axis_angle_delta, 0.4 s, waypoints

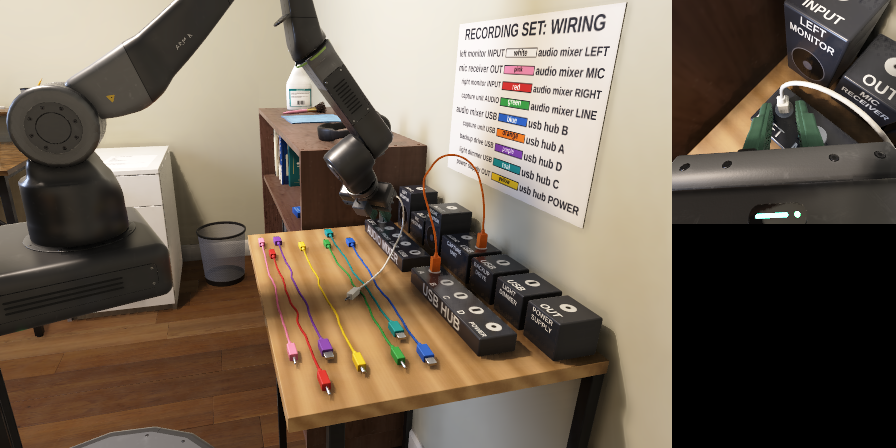R 667 -34 810, 64 32 -70, 45 -89 0, 24. Base. Camera 20 -835 1153, 52 79 -34, 84 -55 0

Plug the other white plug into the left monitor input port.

position: -0.6 -0.3 0.5; rotation: -0.07 0.83 -0.55 0.6; gripper: 2.3
base: 0.0 0.0 0.0
